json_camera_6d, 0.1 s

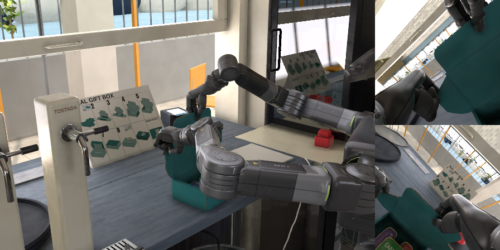R 31 -27 1567, -4 93 35, -86 -22 46, 0, tips 16 42 124, 22 55 125, 4 52 125, -13 50 121, -27 51 109. L -75 92 1462, -36 73 58, 66 64 -39, 0, tips 21 -44 80, 17 -50 125, 6 -43 75, -10 -40 66, -22 -38 60. Base. Camera 729, -2 -95 -31
{"right": {"position": [0.031, -0.027, 1.567], "rotation": [-0.507, 0.284, -0.814, -0.861, -0.215, 0.461], "gripper": 0.000, "thumb": [0.016, 0.042, 0.124], "index": [0.022, 0.055, 0.125], "middle": [0.004, 0.052, 0.125], "ring": [-0.013, 0.050, 0.121], "little": [-0.027, 0.051, 0.109]}, "left": {"position": [-0.075, 0.092, 1.462], "rotation": [0.656, -0.245, 0.714, 0.663, 0.640, -0.390], "gripper": 0.000, "thumb": [0.021, -0.044, 0.080], "index": [0.017, -0.050, 0.125], "middle": [0.006, -0.043, 0.075], "ring": [-0.010, -0.040, 0.066], "little": [-0.022, -0.038, 0.060]}, "base": [0.000, 0.000, 0.000]}

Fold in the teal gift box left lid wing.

{"right": {"position": [0.031, -0.023, 1.569], "rotation": [-0.511, 0.287, -0.810, -0.859, -0.212, 0.466], "gripper": 0.000, "thumb": [0.016, 0.076, 0.105], "index": [0.019, 0.035, 0.115], "middle": [0.005, 0.042, 0.119], "ring": [-0.011, 0.042, 0.118], "little": [-0.027, 0.052, 0.109]}, "left": {"position": [-0.054, 0.095, 1.457], "rotation": [0.657, -0.243, 0.714, 0.663, 0.637, -0.393], "gripper": 0.000, "thumb": [0.021, -0.045, 0.080], "index": [0.017, -0.048, 0.124], "middle": [0.006, -0.043, 0.075], "ring": [-0.010, -0.040, 0.066], "little": [-0.022, -0.038, 0.060]}, "base": [0.000, 0.000, 0.000]}
